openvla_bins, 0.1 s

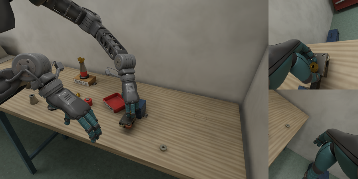R -161 117 540, 1 83 56, 92 22 -34, 96, tips 15 -12 123, 21 106 124, 4 106 125, -13 107 122. L -25 101 780, 1 83 56, -26 -54 80, 32, tips 14 -23 124, 24 -70 125, 7 -70 125, -10 -40 66. Base. Camera 597, -1 -83 -56

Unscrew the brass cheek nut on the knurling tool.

128 128 128 128 128 128 255 128 128 128 128 128 128 128 128 128 128 128 128 129 129 128 128 156 145 84 128 128 128 128 128 128 128 128 128 128 128 128 128 128 128
